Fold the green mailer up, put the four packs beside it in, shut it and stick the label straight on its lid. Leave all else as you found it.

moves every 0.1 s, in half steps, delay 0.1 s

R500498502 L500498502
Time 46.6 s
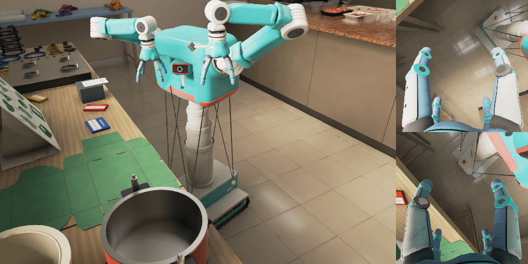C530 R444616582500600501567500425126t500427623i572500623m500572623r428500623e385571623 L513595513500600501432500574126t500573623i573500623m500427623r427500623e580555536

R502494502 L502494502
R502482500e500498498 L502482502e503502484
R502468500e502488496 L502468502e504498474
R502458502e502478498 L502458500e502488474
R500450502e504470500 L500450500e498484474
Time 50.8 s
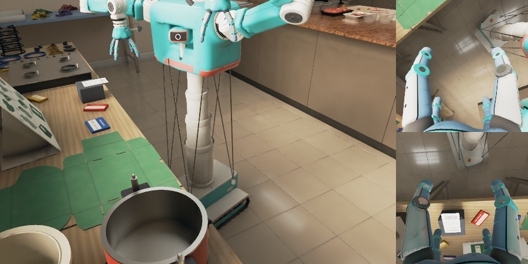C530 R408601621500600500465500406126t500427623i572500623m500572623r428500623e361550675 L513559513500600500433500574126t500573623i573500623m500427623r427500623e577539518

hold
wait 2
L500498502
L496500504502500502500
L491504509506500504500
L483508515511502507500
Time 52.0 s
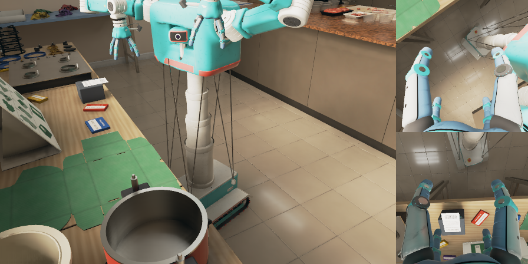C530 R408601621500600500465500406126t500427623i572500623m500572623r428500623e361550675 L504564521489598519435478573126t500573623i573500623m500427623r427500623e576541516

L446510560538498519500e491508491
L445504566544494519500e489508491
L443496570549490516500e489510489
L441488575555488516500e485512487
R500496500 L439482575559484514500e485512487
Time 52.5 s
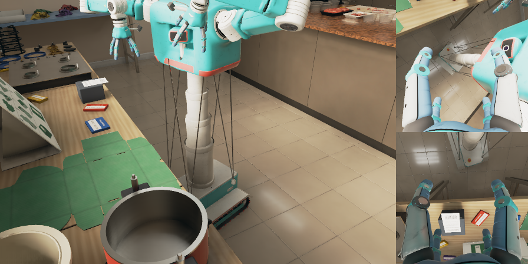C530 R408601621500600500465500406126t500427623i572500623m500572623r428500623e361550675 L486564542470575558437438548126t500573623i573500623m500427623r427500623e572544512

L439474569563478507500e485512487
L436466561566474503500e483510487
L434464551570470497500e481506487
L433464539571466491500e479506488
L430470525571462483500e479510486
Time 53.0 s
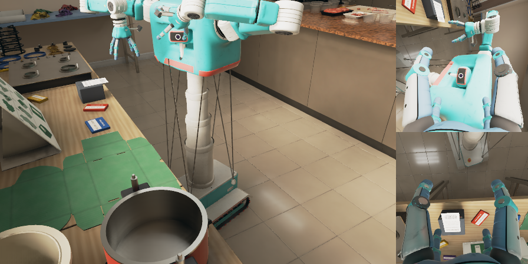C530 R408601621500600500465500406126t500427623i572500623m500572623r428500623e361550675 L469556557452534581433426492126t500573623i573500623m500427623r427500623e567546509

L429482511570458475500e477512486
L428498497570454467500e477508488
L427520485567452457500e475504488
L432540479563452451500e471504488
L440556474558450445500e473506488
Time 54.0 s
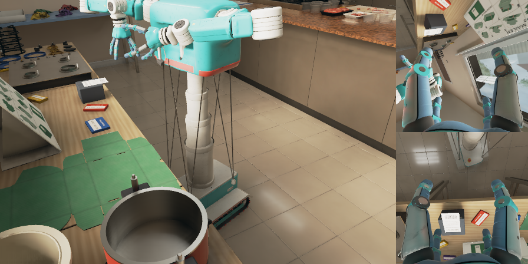C530 R408601621500600500465500406126t500427623i572500623m500572623r428500623e361550675 L436575548409528532483544412126t500573623i573500623m500427623r427500623e551549502

L499554488540456439500e459490493
L514554495534458439500
L528554502528460440500
L541552509522464442500
L549546512518466445500
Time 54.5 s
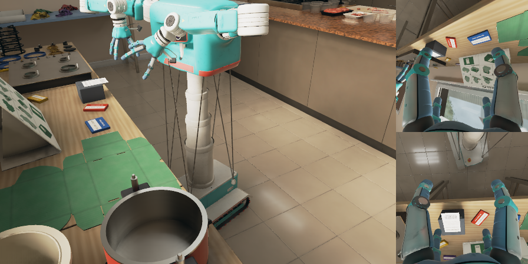C530 R408601621500600500465500406126t500427623i572500623m500572623r428500623e361550675 L440592546428569513547561436126t500573623i573500623m500427623r427500623e540545501

L555538512512470445500e464490501
L557530514508474447500e464492501
L559522514504478452500e468490502
L559514512501480456500e472486504
L557508510499482460500e476488504
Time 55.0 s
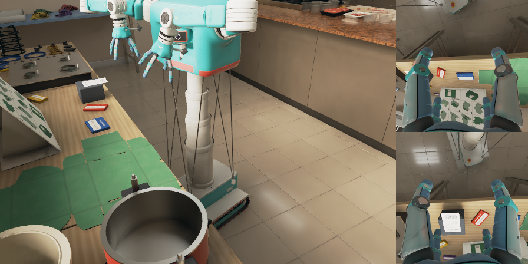C530 R408601621500600500465500406126t500427623i572500623m500572623r428500623e361550675 L458602549470595506587529460126t500573623i573500623m500427623r427500623e529541501

L551504506497486466500e480492503
L545500507496490470500e478494504
L538496505496492474500
L530496504497494480500
L522496502497496486500
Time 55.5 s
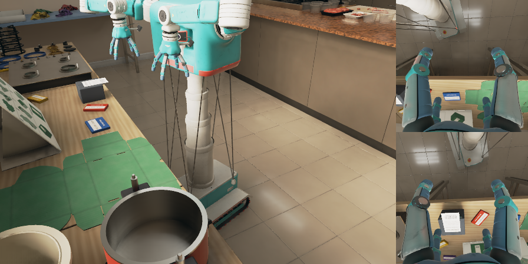C530 R408601621500600500465500406126t500427623i572500623m500572623r428500623e361550675 L469602551495600501595505468126t500573623i573500623m500427623r427500623e526540502

L514496503497496492500
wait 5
L502496502
hold
hold
hold
B500500503
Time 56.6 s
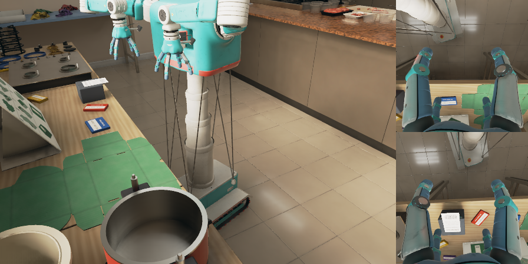C530 R408601621500600500465500406126t500427623i572500623m500572623r428500623e361550675 L472602551500600500595500470126t500573623i573500623m500427623r427500623e524538502

B499500509
B499500519
B498500528
B497501536
R502498500 B497502543
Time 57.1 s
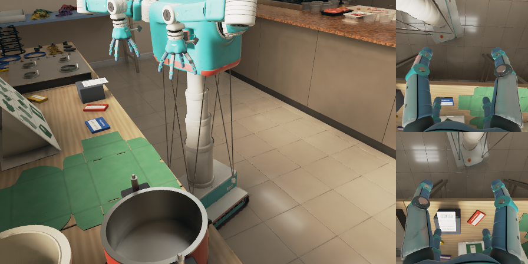C530 R409601617500600500471500404126t500427623i572500623m500572623r428500623e359550670 L477602551500600500597500476126t500573623i573500623m500427623r427500623e530538505

L502498500 B497504550
B497505558
B496506565
B495508569
R500498500 B495510575
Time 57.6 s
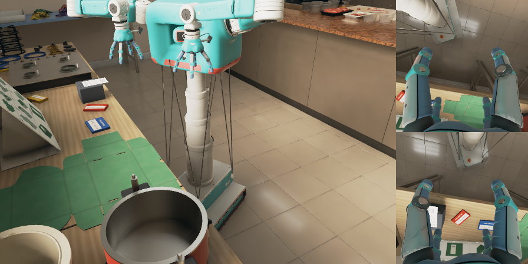C530 R414601604500600500490500401126t500427623i572500623m500572623r428500623e355550647 L494602552500600500600500495126t500573623i573500623m500427623r427500623e554538517

L502498500 B496512583
R502498498 B496514588
B497516589
B497518589
B497521587
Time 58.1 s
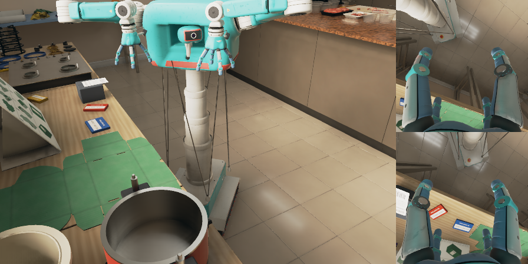C530 R426601586500600500519500402126t500427623i572500623m500572623r428500623e357550612 L517602559500600500597500524126t500573623i573500623m500427623r427500623e584538542

B496523584
B496525582
B496528580
B496530575
B496533566
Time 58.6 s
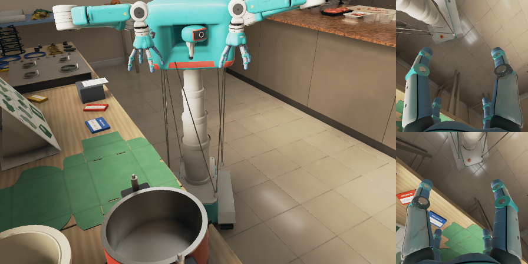C530 R443601570500600500547500412126t500427623i572500623m500572623r428500623e369550574 L538602572500600500586500552126t500573623i573500623m500427623r427500623e607538576

B496535560
B496538552
B496540545
B496541538
B495543530
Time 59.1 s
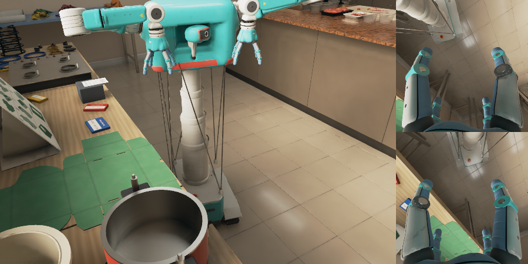C530 R457601561500600500565500424126t500427623i572500623m500572623r428500623e386550547 L550602583500600500572500569126t500573623i573500623m500427623r427500623e617538604

B495544522
B495545523
R500496506 B496546513
L500498498
hold
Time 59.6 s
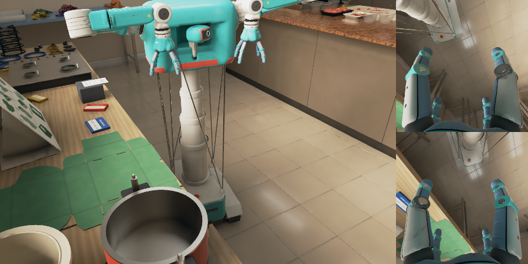C530 R463601559500600500570500429126t500427623i572500623m500572623r428500623e393550539 L553602587500600500567500574126t500573623i573500623m500427623r427500623e619538615

hold
hold
R498498502
hold
hold
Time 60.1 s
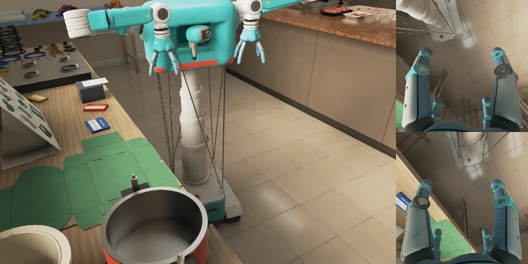C530 R462601559500600500570500428126t500427623i572500623m500572623r428500623e393550539 L553602586500600500568500573126t500573623i573500623m500427623r427500623e619538613

hold
B500500500
B502500499
B505500505
B512500504
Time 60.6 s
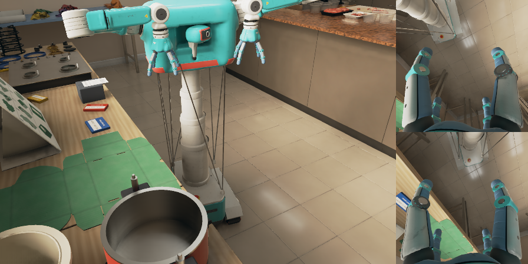C530 R461601557500600500569500428126t500427623i572500623m500572623r428500623e391550539 L552602584500600500568500573126t500573623i573500623m500427623r427500623e619538610

B522501490
B530501483
B538500478
B546499474
B553498474
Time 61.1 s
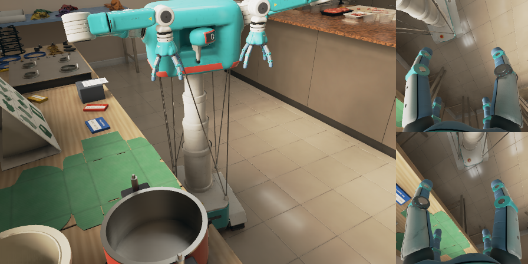C530 R467601539500600500569500427126t500427623i572500623m500572623r428500623e397550520 L558601565500600499569500572126t500573623i573500623m500427623r427500623e625538591

R498498500 B558497475
B563496476
L500498498 B566495478
B569494481
R500498500 B570494486
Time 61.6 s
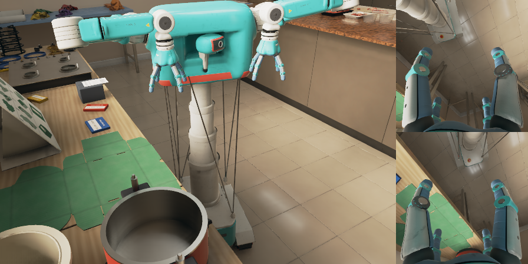C530 R468601512500600500563500422126t500427623i572500623m500572623r428500623e398550501 L562601530500600500575500567126t500573623i573500623m500427623r427500623e630538556

B570494492
L500498502 B569494495
B567494498
B563494502
B559494505
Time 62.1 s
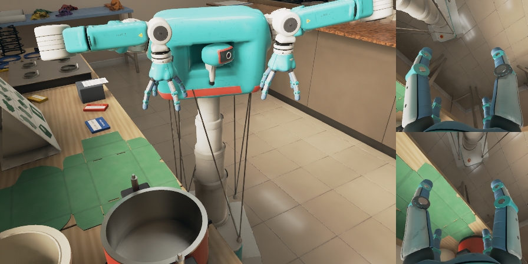C530 R469601474500600500555500417126t500427623i572500623m500572623r428500623e397550467 L563602484500600500580500560126t500573623i573500623m500427623r427500623e633538499

B555494507
B550495510
B544495512
B536495512
B529495514
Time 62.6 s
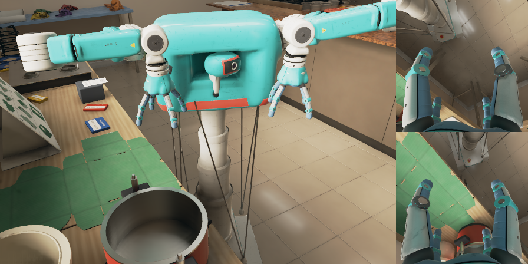C530 R469601452500600500552500415126t500427623i572500623m500572623r428500623e397550450 L563602458500600500582500557126t500573623i573500623m500427623r427500623e634538473

B521495517
B513495517
hold
hold
hold
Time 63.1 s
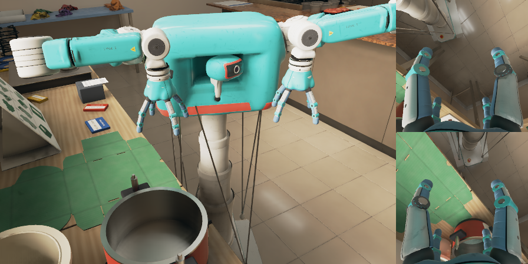C530 R471601444500600500554500416126t500427623i572500623m500572623r428500623e399550439 L565602453500600500581500558126t500573623i573500623m500427623r427500623e635538466

hold
hold
hold
hold
B500500500
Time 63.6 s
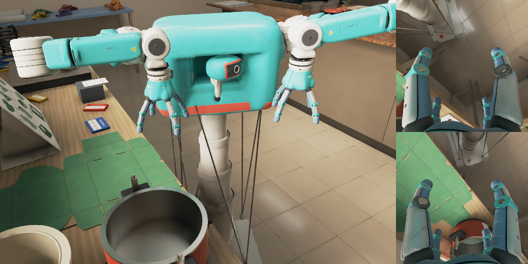C530 R471601444500600500554500416126t500427623i572500623m500572623r428500623e399550438 L565602453500600500581500559126t500573623i573500623m500427623r427500623e635538467

B500500496
B500500489
B500500479
B500500469
B499499461
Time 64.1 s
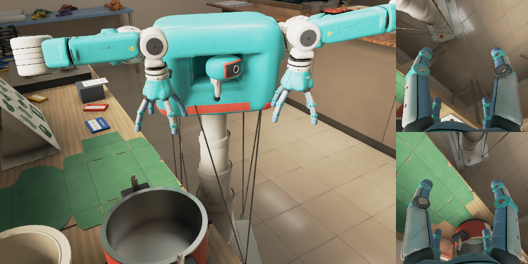C530 R468601447500600500550500414126t500427623i572500623m500572623r428500623e396550444 L562601451500600500584500555126t500573623i573500623m500427623r427500623e633538461

R498498500 L498498500 B498498455
B498496448
B498495442
B497493436
R500498502 L500498500 B497492430
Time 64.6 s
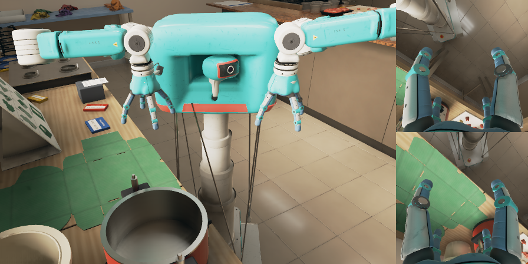C530 R458601455500600500535500407126t500427623i572500623m500572623r428500623e388550462 L552601444500600500592500540126t500573623i573500623m500427623r427500623e625538445

L500498500 B498490423
R498498500 B499488420
L498498498 B499486418
B498484418
B497482420
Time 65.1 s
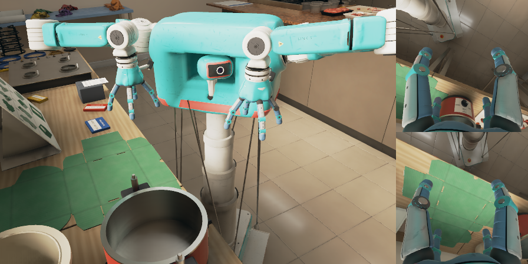C530 R444601474500600500508500400126t500427623i572500623m500572623r428500623e379550499 L531602436500600500599500513126t500573623i573500623m500427623r427500623e602538417

B497479418
B497476417
B497474420
R500498500 L500498500 B497472426
B496469430
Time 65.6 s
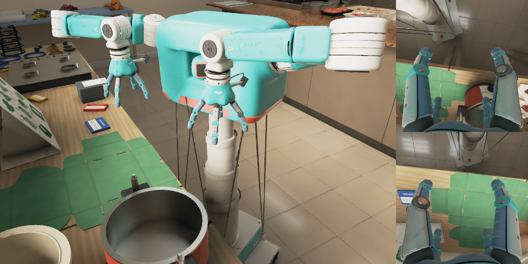C530 R435601496500600500477500403126t500427623i572500623m500572623r428500623e381550539 L506601433500600500598500482126t500573623i573500623m500427623r427500623e569538394

B496466437
B496464437
L500498502 B496462443
B496459455
B496458459
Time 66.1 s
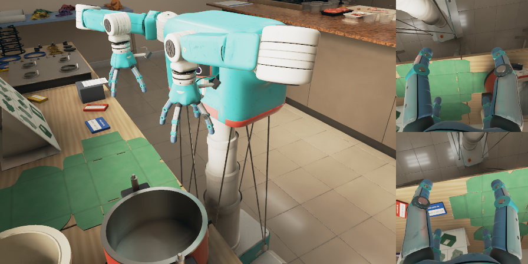C530 R432601514500600500454500411126t500427623i572500623m500572623r428500623e391550571 L486602436500600500591500458126t500573623i573500623m500427623r427500623e535538382

B495456464
B495454473
B495453473
B495452479
B496451490
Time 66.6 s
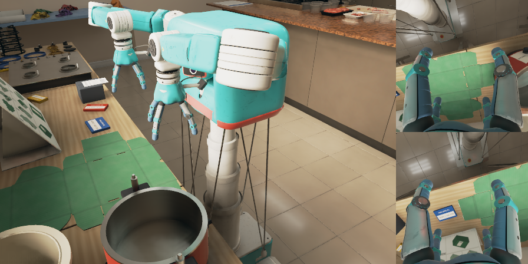C530 R432601522500600500444500417126t500427623i572500623m500572623r428500623e399550585 L477602438500600500586500448126t500573623i573500623m500427623r427500623e517538379

hold
hold
hold
hold
L502498500
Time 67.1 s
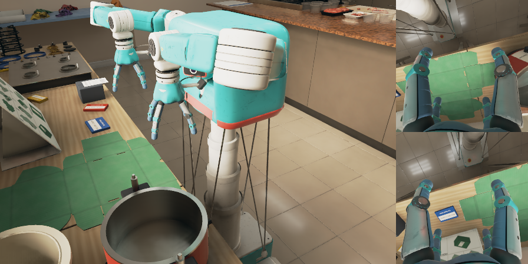C530 R433601523500600500443500418126t500427623i572500623m500572623r428500623e400550587 L477601439500600500585500448126t500573623i573500623m500427623r427500623e516538379

R500498500
hold
hold
hold
R500500498t500501500i499500500m500499500r501500500 L500498500500498500500t500499500i499500500m500501500r501500500 B500500500
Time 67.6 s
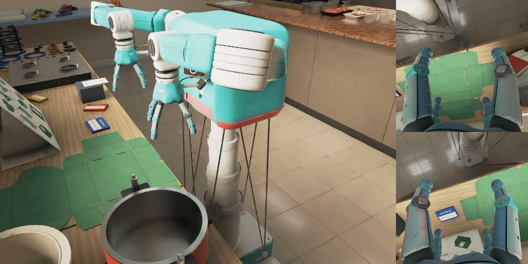C530 R433601523500600500443500418126t500427623i572500623m500572623r428500623e401550588 L477602439500600500585500447126t500573623i573500623m500427623r427500623e516538379

R490512477500498500500t500509500i491500500m500491500r509500500 L483504491502486500500t500491500i491500500m500509500r509500500
R480526451500494500500t500512500i488500500m500488500r512500500 L469512484502474500500t500488500i488500500m500512500r512500500
R473538432500490500500t500511500i489500500m500489500r511500500 L460516479502468500500t500489500i489500500m500511500r511500500
R468546422500490500500t500509499i490500499m500490499r510500499 L458514477502464500500t500491500i489500500m500511500r511500500
R468548418500490500500t500506500i497500500m500496500r503500500 L454516475504460500500t500494500i489500500m500511500r511500500
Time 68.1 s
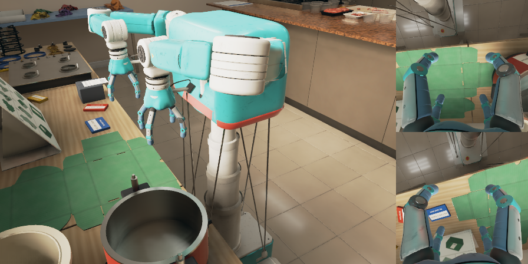C530 R427609510500600501448501415105t500441623i559500624m500559624r441500624e399557576 L469605435500600501595500468106t500560623i560500623m500440623r440500623e514541379

R468548416498490500500t500505500i496500500m500496500r504500500 L448518474504458500500t500495500i489500500m500511500r511500500
R466548416498490502500t500497500i495500500m500495500r505500500 L448520474502456500500t500495500i489500500m500511500r511500500
R466548416498490502500t500507502i480500500m500480500r520500500 L448520474502456500500t500494500i489500500m500511500r511500500
R466548418500490500500t500501500i498500500m500498500r502500500 L448518474504456500500t500493500i489500500m500511500r511500500
R468548418500490500500t500509500i489500500m500490500r511500500 L450518474504456500500t500492500i488500500m500512500r512500500
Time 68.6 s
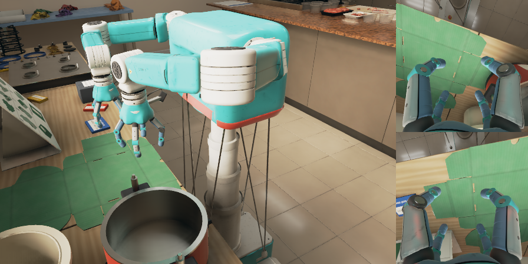C530 R418622489500600500455500411089t500445624i548500624m500548624r452500624e400565560 L455611428500600503600500505084t500552624i545500624m500455624r455500624e510545379

R468548418498490500500t500499498i508500499m500509499r492500499 L450520472504456500500t500491500i488500500m500512500r512500500e481508507
R466548418498492500500t500498499 L448520474504456500500t500491500i488500500m500512500r512500500e477510510
R466548418498492502500 L448518474502458500500t500489500i492500500m500508500r508500500
R468546418498490502500m500504500 L450518474502458500500t500488500i494500500m500506500r506500500
R470548424498490500500i502500500r498500500 L450518474504456500500t500487500i496500500m500504500r504500500
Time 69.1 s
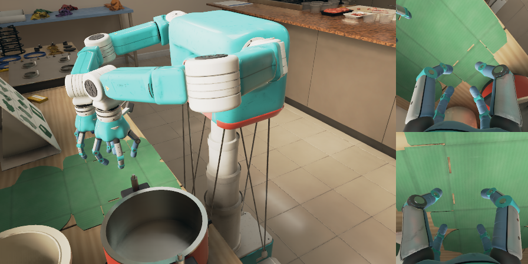C530 R408637466500600500464500407094t500446623i553500623m500553623r447500623e407573540 L441617420499600506589498545055t500538624i530500624m500470624r470500624e504549382

R475550438500492500500 L450520474504456500500t500496499i493500498m500507498r507500498
R483548463 L456522471502456500500t500489496i481500493m500519493r519500493
R493544484 L462524471502456500500t500496499i495500499m500505499r505500499
R498536496498500502500 L468530468504458500500t500490498i491500497m500509497r509500497
R500532500 L473534466504458502500t500502502i507500503m500493503r493500503
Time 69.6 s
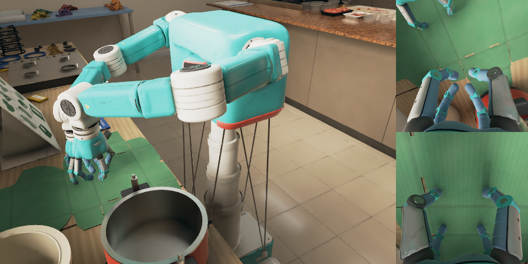C530 R403649454500600500468500405095t500446623i554500623m500554623r445500623e419580523 L429624412497600508562496578029t500525622i518500620m500482620r482500620e497555385

R500532500 L479540459504458504500i508500502m500492502r492500502
L483546455504460504500
L489546457506464504500e510522493
R500532502t500501501i499500502 L495544460506466504500m500497501r497500501e510518493
Rt500502501m500502501r501500502 L497542464504468502500
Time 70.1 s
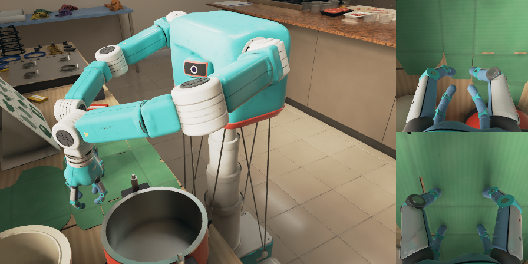C530 R403649454499600500469499405095t500445623i555500622m500553623r445500622e419580523 L425636402491599510530493595039t500527623i526500623m500474623r474500623e497562385

L498542468504474502500
Rm500503501 L498536478502482502500
L497528486500490502500
Rt500503501i499500502r502500502 L495526492500494500500
Rm500504501 L496524496
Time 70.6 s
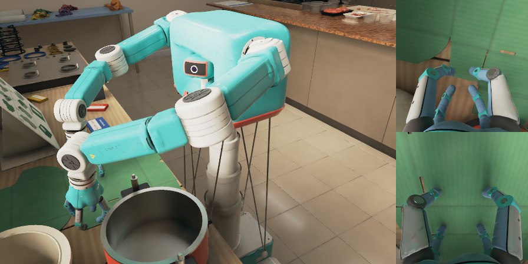C530 R403649454499600500469499405095t500445623i555500623m500553623r445500623e419580522 L425646396487599509511492599040t500527623i526500623m500473623r473500623e499567384

Rm500504500 L496524498502498500500
Rr502500501 L496522498
Rt500504500m500505500 L496514496
hold
Rm500499500
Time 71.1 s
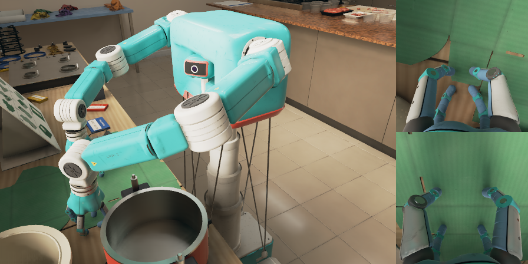C530 R403649454500600500469500405098t500445624i555500623m500556624r445500623e420580522 L425649396488599510510491599040t500527623i526500623m500473623r474500622e498571385

hold
Rm500498499 L498508500
Rm500498499 L499506508
Rm500498499 L497502518r498500502
Rt500503500m500499500r503500501 L497502518
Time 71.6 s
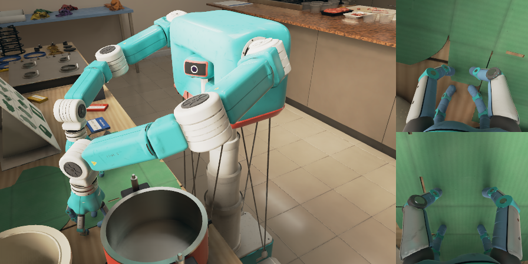C530 R403649454500600500469500405095t500446623i554500623m500554623r445500623e420580522 L425649396488599509510492599040t500527623i526500623m500473623r475500622e498570385

Lr497500502
hold
hold
Rm500501501r503500502 L499498514515502511500r496500502
L501496512526502522500
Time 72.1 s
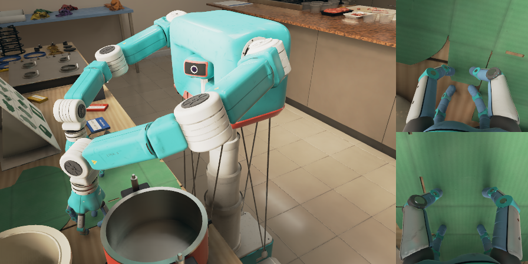C530 R403649454500600500469500405094t500447623i555500623m500554623r445500623e419580522 L425649397486599509511492599040t500527623i526500623m500473623r474500623e498570384

Rt500501500 L501496508532500524500
Rm500501500r504500502 L496498506535500515500r500500501
L492498505534500499500
L490498507531500484500r503500500
Ri498500502 L489498509526506474500
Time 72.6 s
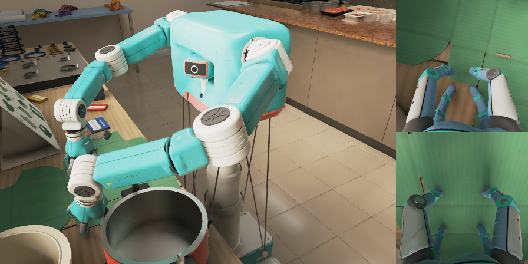C530 R403649454500600500469500405093t500447623i555500623m500554623r445500623e419580523 L426648396477591535512467594040t500527623i526500623m500473623r468500625e507576380

L487496511522514472500r506500499
Rt500500501 L487496513514522477500r508500498
Rt500499500 L491500511507530481500
L493500513501536488500r503500499
L493502519497540492500m500504499r500500499
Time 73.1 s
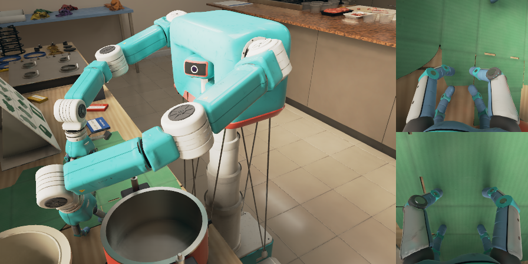C530 R403649454500600500469500405094t500447623i554500623m500554623r445500623e419580522 L425647398505588547520453586044t500527623i526500623m500470624r474500624e490580393

L494504521496544496500m500506499
L492506523498544500500m500508499r499500500
Rr505500501 L492506527500544502500m500510499
L490504531500544506500m500511499
Rr506500501 L488502531505542512500m500512499
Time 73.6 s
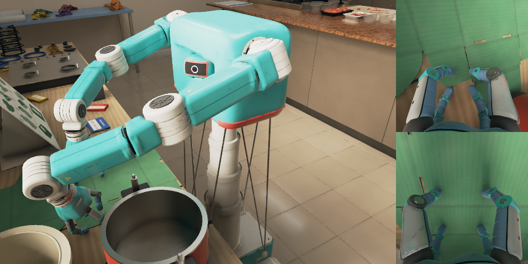C530 R403649454500600500469500405095t500446623i554500623m500554623r444500623e419580523 L427646398522590536547457577047t500527623i526500623m500466624r474500623e478579406

L492498531509540517500m500515498
Ri500500502 L494488529513534517500m500517497e522486466
Ri501500501r508500502 L492478527517524515500m500520496e516484477
Rr508500502 L485466537519502513500m500523494e518484475
L478458550517484511500m500525493
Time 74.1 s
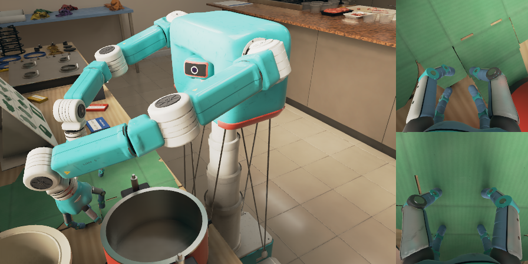C530 R403649454500600500469500405095t500446623i553500623m500554623r444500623e419580523 L427643400520592535568462563051t500527623i526500623m500463626r473500623e483576399

Ri501500502r509500502 L473458562514474505500m500526492
Ri501500502r510500502 L469468574512472501500m500525492
L466488575506470500500m500510497
Ri502500502r510500502 L466494557504470500500m500492503
Ri502500502 L470510552504478500500m500486505
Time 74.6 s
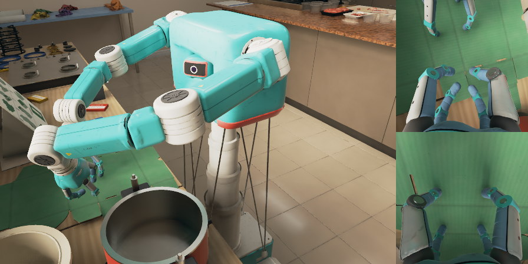C530 R403649454500600500469500405096t500445623i553500623m500555623r444500623e419580522 L419635415505590543549460577026t500527623i526500623m500488618r473500623e487572394

L472526548502488500500
Ri503500502 L479536536m500493502
Rr510500501 L484538523500498500500
L489534515
Rr510500501 L494524506m500499500
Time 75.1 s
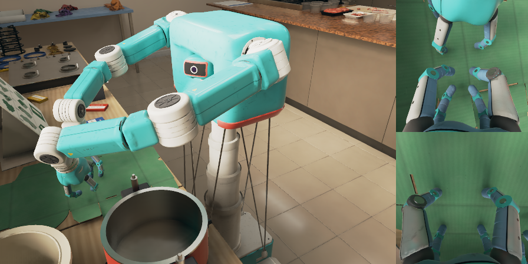C530 R402649454500600499469499405095t500446623i554500623m500555623r445500623e419580523 L413643426501590544542460581039t500527623i526500623m500474623r473500623e482577400

L496512500
L498500496
Rr510500502 L500482496
Ri502500501 L502464494500500502500e507472483
L503446488500496504500
